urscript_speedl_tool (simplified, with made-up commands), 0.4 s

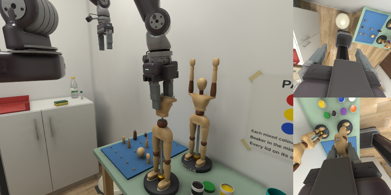R 48 117 461, 7 100 5, -80 9 -59, 37. L -228 -90 911, 0 100 0, 61 0 -79, 94. Base. Camera 400, 0 21 98, 100 0 0

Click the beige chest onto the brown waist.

right: speedl(in_tool([0.001, -0.003, 0.027, -0.03, -0.01, 0.02]), a=5)
right: rq_move(255)
left: speedl(in_tool([0.000, 0.000, 0.000, 0.00, 0.00, 0.00]), a=5)
left: rq_move(0)
set_base([0.000, 0.000, 0.000])
